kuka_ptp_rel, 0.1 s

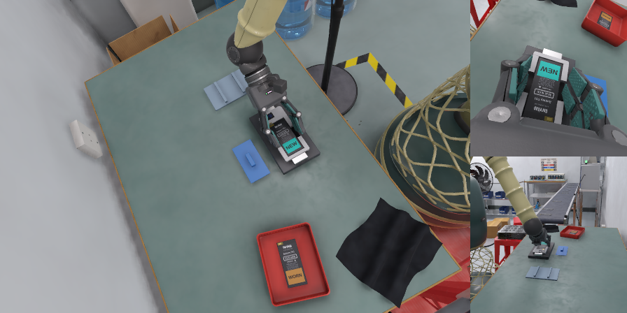R joints 143 11 -12 112 55 -62 33, 667 -224 55, 1 77 -64, 100 -1 0, 60. Torso joints 395. Camera 827 62 770, -2 -39 -92, -87 47 -18

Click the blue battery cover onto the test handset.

PTP_REL {A1 0.62, A2 -0.17, A3 -0.11, A4 0.03, A5 -0.22, A6 -0.34, A7 0.54}
